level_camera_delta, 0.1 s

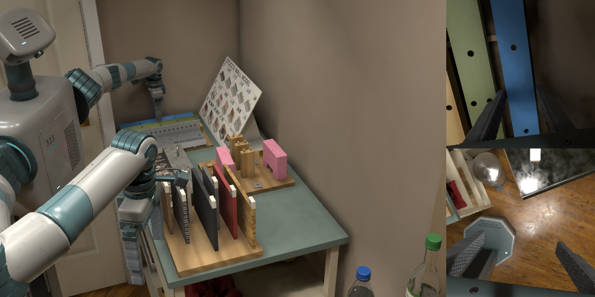R -184 766 870, 0 100 0, -19 0 -98, 128. L -338 1110 2183, -3 100 7, -32 -8 95, 55. Base. Camera 1146, -2 51 86, 100 4 0

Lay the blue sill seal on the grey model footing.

R500500500 L500506500500500500500 B500500500
